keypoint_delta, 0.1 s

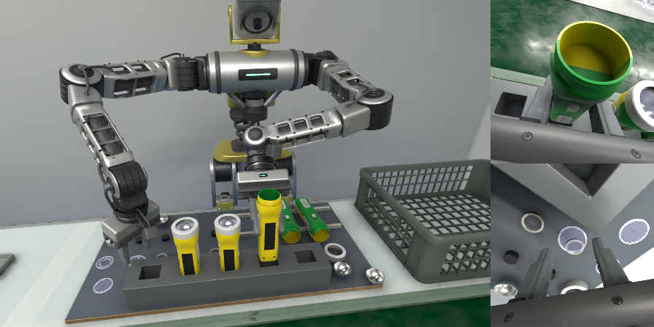R -264 464 493, -15 98 12, -55 2 -83, 48. L 41 363 445, 9 58 -81, -99 0 -11, 38. Base. Camera 520, -1 44 90, 100 2 0

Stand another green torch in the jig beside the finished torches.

R500500500 L500509500506500501494500499 B500500500
